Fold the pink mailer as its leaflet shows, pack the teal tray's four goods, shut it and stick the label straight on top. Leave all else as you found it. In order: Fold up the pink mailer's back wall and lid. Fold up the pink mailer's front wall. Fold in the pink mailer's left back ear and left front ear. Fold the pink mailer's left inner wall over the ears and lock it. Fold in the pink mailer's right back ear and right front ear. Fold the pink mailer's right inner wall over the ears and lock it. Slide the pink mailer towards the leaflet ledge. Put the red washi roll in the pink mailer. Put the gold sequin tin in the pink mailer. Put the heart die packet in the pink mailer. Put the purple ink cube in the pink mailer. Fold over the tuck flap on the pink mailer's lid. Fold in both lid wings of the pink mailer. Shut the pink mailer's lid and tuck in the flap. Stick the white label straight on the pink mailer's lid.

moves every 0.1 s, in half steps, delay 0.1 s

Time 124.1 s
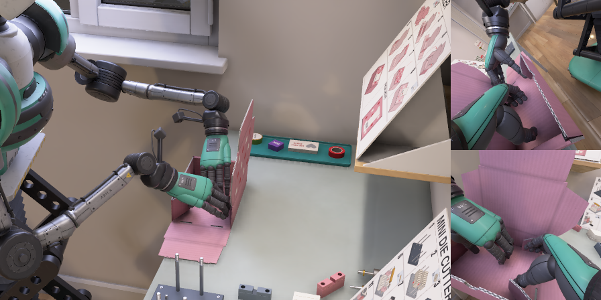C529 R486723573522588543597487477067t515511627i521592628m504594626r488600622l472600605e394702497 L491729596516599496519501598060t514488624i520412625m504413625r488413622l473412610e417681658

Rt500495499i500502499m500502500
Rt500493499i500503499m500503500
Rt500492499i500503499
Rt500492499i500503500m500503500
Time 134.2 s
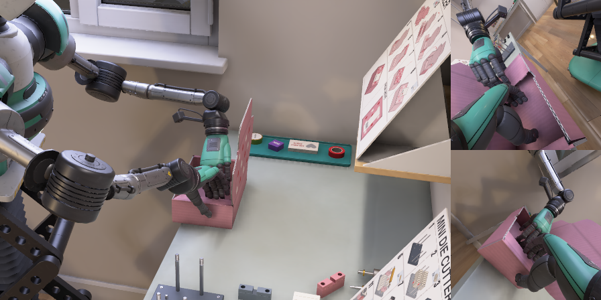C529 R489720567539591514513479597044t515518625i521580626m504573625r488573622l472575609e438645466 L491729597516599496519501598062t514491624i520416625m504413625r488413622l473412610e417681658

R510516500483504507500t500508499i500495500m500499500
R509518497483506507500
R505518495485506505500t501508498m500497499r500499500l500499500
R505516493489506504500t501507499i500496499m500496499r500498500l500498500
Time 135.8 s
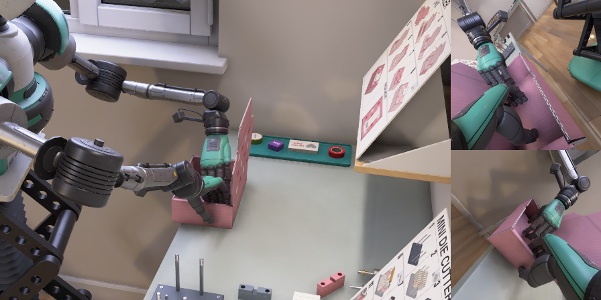C529 R489726563536593503516490598019t515534623i521569625m504567625r488565621l473566609e441641470 L491729597516599496519501598062t514491624i520415625m504413625r488413622l473412610e417681658

Rt501511497
R502502498502500500500t501512496i500491498m501492498
R502500498513500498500t501513496
R503498496525500494500t501515495i499490498m501491498
R501496494534500492500t502516494m500491497l500499500
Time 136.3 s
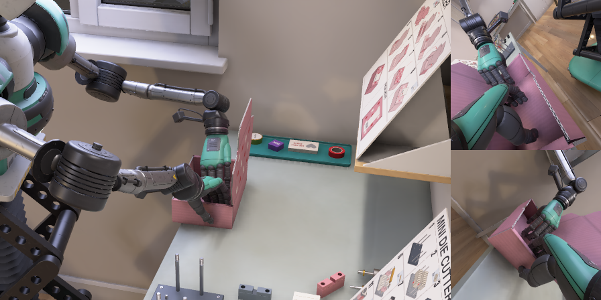C529 R489726563537592511516482597018t515534623i521568625m504567626r488565621l473564609e438644467 L491729597516599496519501598062t514491624i520415625m504413625r488413622l473412610e417681658

R501494494536500492500t502518494i500490498m500490497r500497499
R501492492536500492500t502519493i500490497m500490496l500499500
R503490492534500494500t502521492i500489497m500490496
R503492494523500496500t502523491m500490496l500497499
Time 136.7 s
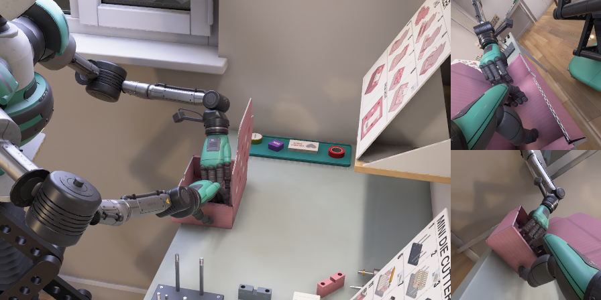C529 R489725563541585532514459590017t516534623i521566625m504565626r487566622l473566610e430655461 L491729597516599496519501598062t514491624i520415625m504413625r488413622l473412610e417681658

hold
R504492499t502525490i499490497m500489496
R504492499502502498500t503526489i499489497l500496499
Rt503527489
Rt503528487i500488496m501489495r500495499
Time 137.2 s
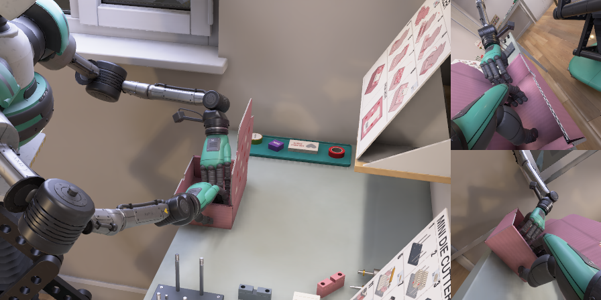C529 R489725563542584535513456589017t516534623i521565625m503565626r487566622l473566609e429656460 L491729597516599496519501598062t514491624i520415625m504413625r488413622l473412610e417681658

hold
Rt503530487i499487496m501488495
Rt503531486r501494498
Rt503532485i499486495m500487494
hold
R504496503502496498500t501517494i500493498m500493498r500497499l500498500
R499502504498484498500t501500500i500500501m501500500r499500500l501500500
R497504506492482501500t500499500i500501500m501501500r500501500l500501500
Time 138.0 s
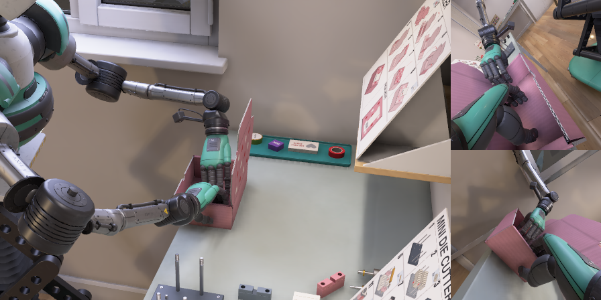C529 R489725563541584536512456589016t516534623i521565625m503565626r488566622l473566609e429655460 L491729596516599496519501598062t514491624i520415625m504413625r488413622l473412610e417681658

R494508509484492511500t500499500i500501500m501502500r500502500l500502500
R494508511477504516500t500499500i500501500m500502500r500503500l499503500
R494508511473508518500t501499500i500502500m500503500r500504500l500504500
R494506509471510517500t501493500i500505499m500505499r500505500l500506500
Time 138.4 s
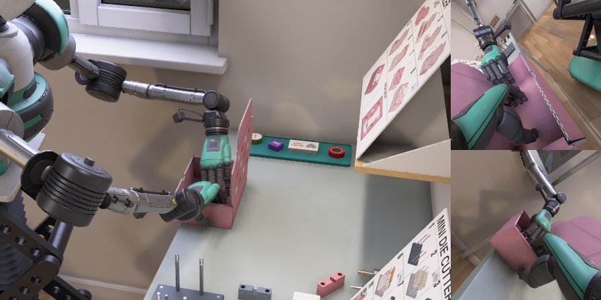C529 R488726563535589530508465593023t515530624i521569626m504568627r487568622l473568609e437644465 L491729596516599496519501598062t514491624i520415625m504413625r488413622l473412610e417681658

R496506510471508515500t501492500i500505499r500503500l500504500
R497506508469508513500t500494500i500504499m500503498
R497508508469508513500
R497506506474508510500t499500500m500499499
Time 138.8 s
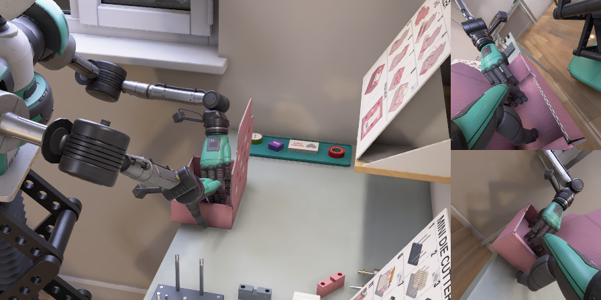C529 R486727564527596509517486598037t516523624i521575625m504573625r487572622l473573609e444632475 L491729596516599496519501598062t514491624i520415625m504413625r488413622l473412610e417681658

hold
Rm500497500
Ri500498500
Rm500497500
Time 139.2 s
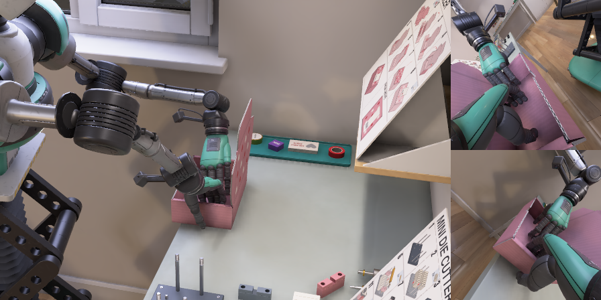C529 R486728564523597497521498598037t515522624i521576625m504573625r487572622l473574609e448625484 L491729597516599496519501598062t514491624i520415625m504413625r488413622l473412610e417681658

Ri500498501m500497500
Rt500503500i500497500m500501500r500495500l500496500
R502500498502500500500t500504500i500496500r500494500l500495500
R503500496504498501500i501500500m500501500r500494500
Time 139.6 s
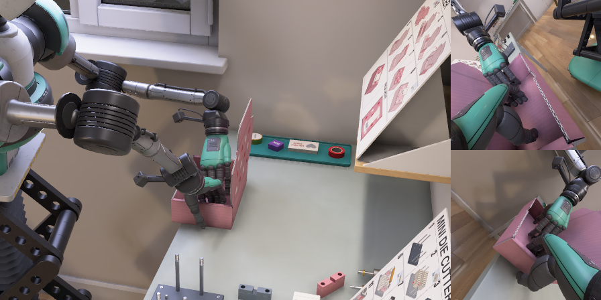C529 R486728564523597497520498598035t515523624i521574625m504572625r487571622l473573609e448625484 L491729597516599496519501598062t514491624i520415625m504413625r488413622l473412610e417681658

R501500496510498500500t500503500i500501500r500500499l500495500
R501498496515498497500t500503500l500495500
R501500496517496497500t500503500l500495500
R501498494517496495500t500503500l500495500
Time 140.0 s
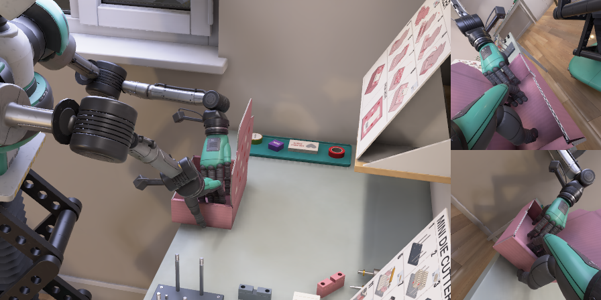C529 R485728564524597504519492598032t515527624i521575625m504574625r487570622l473566609e446629479 L491729597516599496519501598062t514491624i520415625m504413625r488413622l473412610e417681658

R501498494519496495500t500503500r501500500l500499500
R499500492519496497500t500503500
R501500492519496497500t500503500
R501500492519496495500t500501499i500499500l500506499
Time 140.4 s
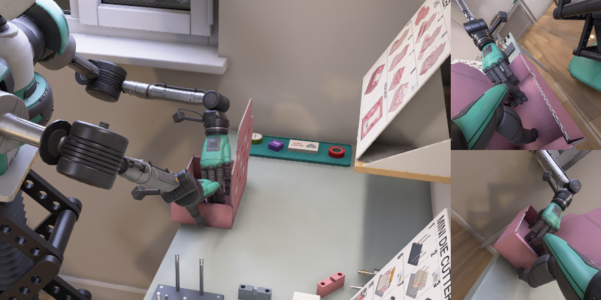C529 R485727564526595518515478596028t515531624i521575625m504574625r488571622l472565610e442636471 L491729596516599496519501598062t514491624i520415625m504413625r488413622l473412610e417681658

R501500494521496496500t501515495i500491499m500496499r500498499
R501500494517496497500t503527489i500484497m500492498r500496499
R502500498511498498500t504530486i500482495m500491497r500495499l500501500
R502498500t504527487r500495499l500499500
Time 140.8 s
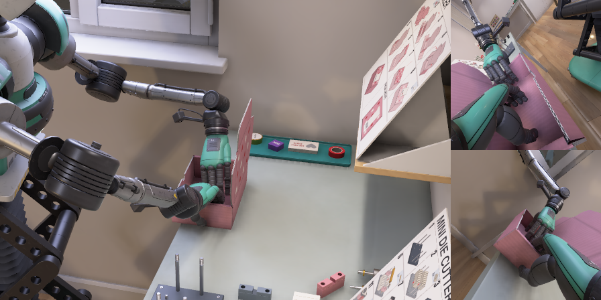C529 R485727563528591530511466593019t515537622i521571625m504571625r488570621l473571609e439641467 L491729596516599496519501598062t514491624i520415625m504413625r488413622l473412610e417681658

Rt503527487i499482495m500491497r500494499l500498500
hold
Rl500498500
Rm501492498r501494499
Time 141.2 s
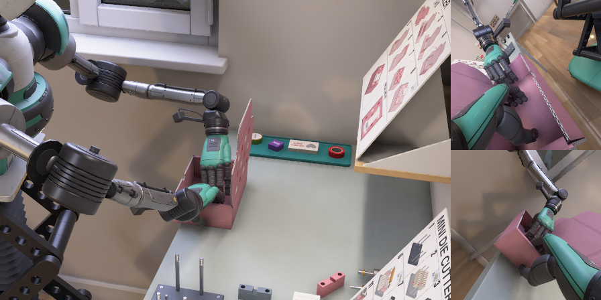C529 R485727563528591530511465593018t515537622i521570625m504570624r487569621l473569609e438642467 L491729596516599496519501598062t514491624i520415625m504413625r488413622l473412610e417681658

Rt502516493i500496499m500499500r500500501l499500500
Rt497479501i500501500m499500500r499500500
Rt497478501i500499500r500500499
Rt497474500i500499500m500499499
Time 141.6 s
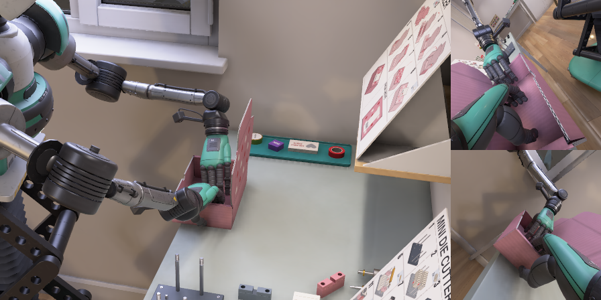C529 R485727563528591531511465593033t513523623i521572625m503571625r487569622l472569609e439641467 L491729596516599496519501598062t514491624i520415625m504413625r488413622l473412610e417681658

Rt499489499
Rt500501500
Rt501508500
Rt502513500
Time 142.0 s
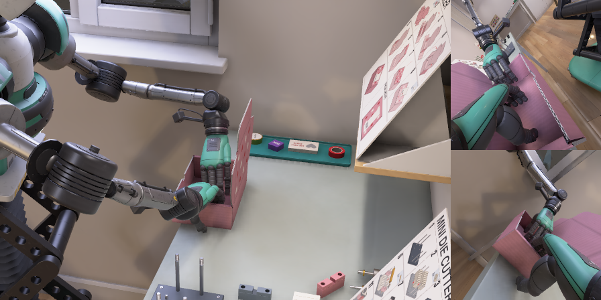C529 R485727563528591531511465593039t512517623i521572625m503571624r488570621l472569609e439642467 L491729596516599496519501598062t514491624i520415625m504413625r488413622l473412610e417681658

Rt502509500m500499500
Rt500501500
Rt499496500
Rt499495500
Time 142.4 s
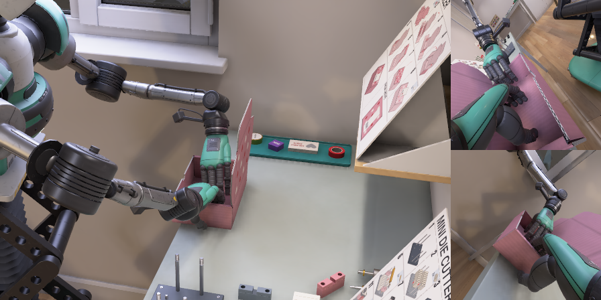C529 R485727563528591531511465593033t514524623i521572625m503571624r488570621l472569609e438642467 L491729597516599496519501598062t514491624i520415625m504413625r488413622l473412610e417681658

hold
hold
R503504505489502504500 L498520502
R504506511479506506500 L498524502
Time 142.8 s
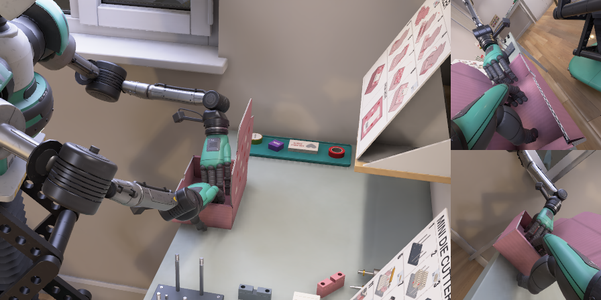C529 R485727563528591530512465593036t513520623i521572625m503571624r488570621l472569609e438642467 L491729596516599496519501598062t514491624i520415625m504413625r488413622l473412610e417681658

R503508515470508507500
R502508513468506507500
R502504502479504504500
R501502492
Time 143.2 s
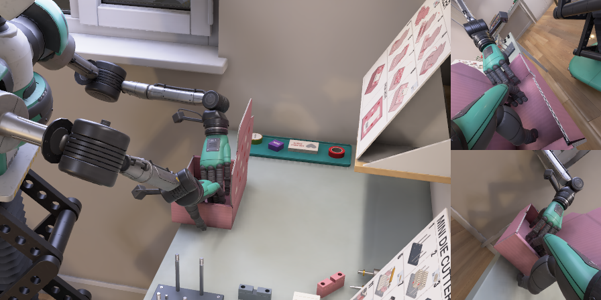C529 R485728564525596511517485597036t513520623i521571625m503570624r488569621l472569609e444634474 L491729596516599496519501598062t514491624i520415625m504413625r488413622l473412610e417681658

R499500484
R499496482
R500494480r500499500
R500492478
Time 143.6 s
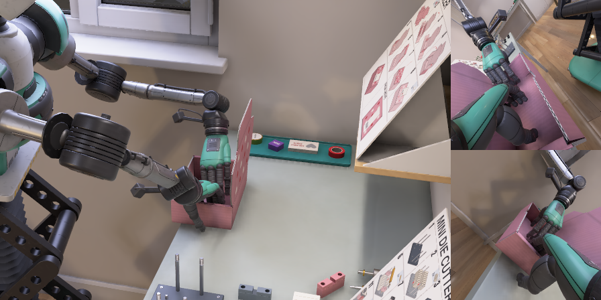C529 R485728562525596510517486597040t513520623i521575626m503574625r488572622l472569609e444632475 L491729596516599496519501598062t514491624i520414625m504413625r488413622l473412610e417681658

R498492475
R498494475l501500500
R500496478
R501494480
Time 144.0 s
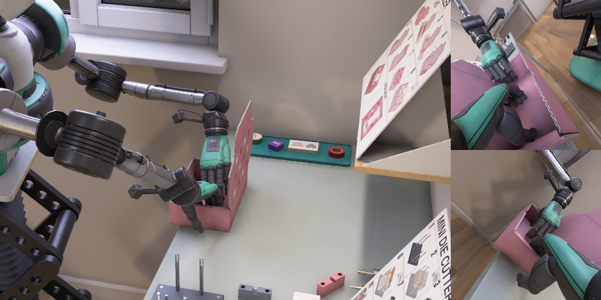C529 R484726559525596510517486597041t513520623i521576626m503574625r487572622l472569609e443629472 L491729596516599496519501598063t512489624i520409625m504413625r488413622l473412610e417681657

hold
hold
R503502492
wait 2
R499510496498504500500i500497499m500497499r500498500 Lt503504501r500499500
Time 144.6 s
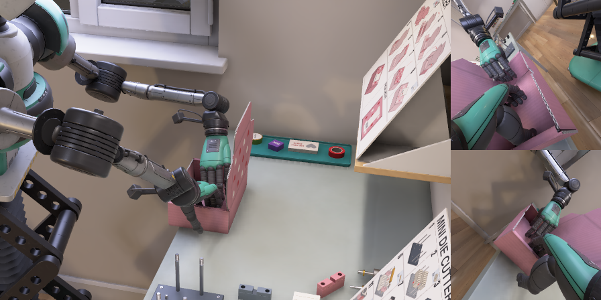C529 R484725557525596510517486597041t513520623i521576626m503575625r487572622l473569609e442628471 L491729596516599496520501598064t512490624i520409625m504413625r488413622l473412610e417681657

R496516497498508500500i500499500m500499500r500499500 L498522510502500502500t503506501i501502501m500497501r500497500l499496499
R494520501498508502500t500499500i500501500m500501500r500501500l500501500 L500518510508500501500t503508500i501500501m500495500r500495500l499494498
R495522507495504503500t500498500i500502500m500502500r500501500l500502500 L500512510510500500500t503510500i501499501
R496520510493502503500t500497500i500502500m500501500r500501500l500502500 L501512508510500500500t503510500
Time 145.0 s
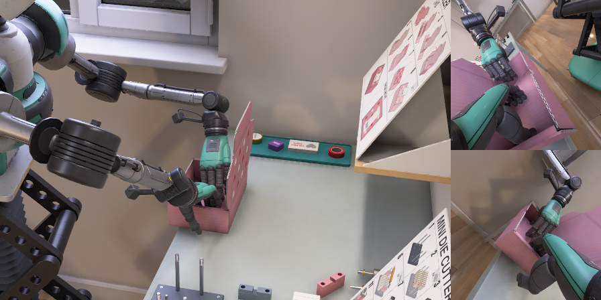C529 R483727558525596508521487597044t513519623i521578626m503577626r487575622l472571609e441633469 L491729596516599498520499598067t513491625i520407625m504409625r488409622l472408608e418681658

R497514508t500496500i500502500m500502500r500502500l500503500 Lt502511499m500499500
Rt501492501i500507500m501508500r501511499l500511500 Lt502512498i502501500
R500504502t503491502i500505500m501509500r501512499l500513500 Lt502513498
Rt504489502r500507499 Lt502514498i503500500
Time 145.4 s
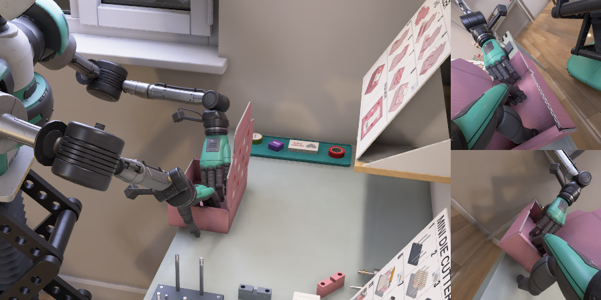C529 R482729559525597505521489597050t511517623i521583626m503581626r487579622l472576609e442634470 L491729596517599499520498598069t515492625i520408625m504408625r488408622l472406608e418680657

Rt505490501m501501499r500501500l501503500 Lt501515498
Rt506490501m500498500r500498500l500502500 Lt501515497i503499501
Rt506490500m500498500 Lt500515497i503498501
Rt507491500i500497499 Lt499514497i503496501
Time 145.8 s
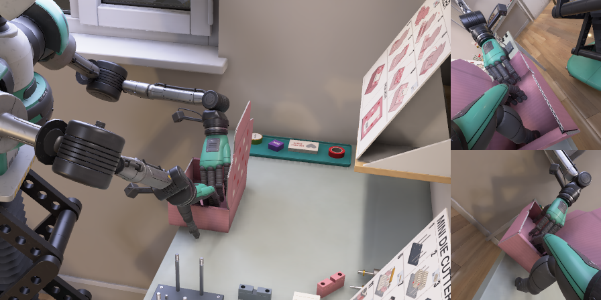C529 R482728559525597505521490597060t512511624i521587626m504586625r488586621l473586609e442633471 L491729596517599499520498598072t517496625i520411625m504408625r488408622l472406608e418680658

Lt498513497i503494500
Ri500497500m500498500 Lt498512497i502493500
Rt506494500i500497500 Lt498508498i501495499
Lt498497501i500501500m500501500
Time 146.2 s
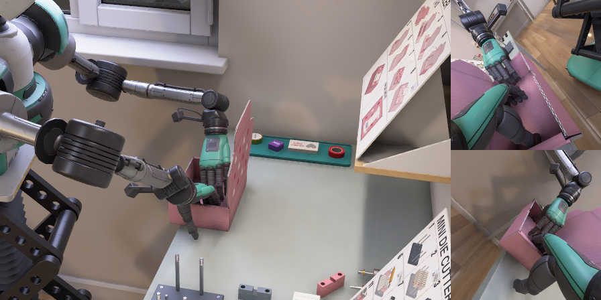C529 R482728559525597505521490597063t514508624i521586625m504585625r488585621l472587609e442633471 L491729596517599499520498598077t517501624i522409626m504408625r488408622l472406608e418680658

Rt506495500i500497500 Lt499491501i499504500m500503500
Rt506496500i500497500 Lt500490501
R500510498500502502500 Lt500502499i500501500m500499500
R501508504493502503500t506497500 L503514509t500506499
